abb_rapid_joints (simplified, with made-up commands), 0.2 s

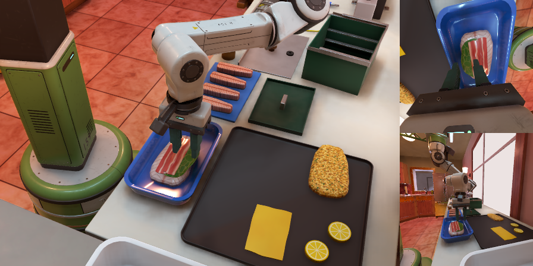R joints 9 55 117 132 132 96 -43, 392 -336 924, 0 0 -100, -97 23 0, 33. Torso joints 563. Base. Camera 497 -942 1559, -9 72 -69, 99 12 0
MoveAbsJ [8.6,55.0,116.5,131.9,132.4,96.5,-43.1], v10, fine, tool0;
g_MoveTo 33.0;
Set_torso [562.6];
Set_base [0.0,0.0,0.0];

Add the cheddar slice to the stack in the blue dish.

MoveAbsJ [9.4,57.4,110.9,125.8,127.9,94.3,-37.0], v300, fine, tool0;
g_MoveTo 73.0;
Set_base [0.2,-0.1,0.0];
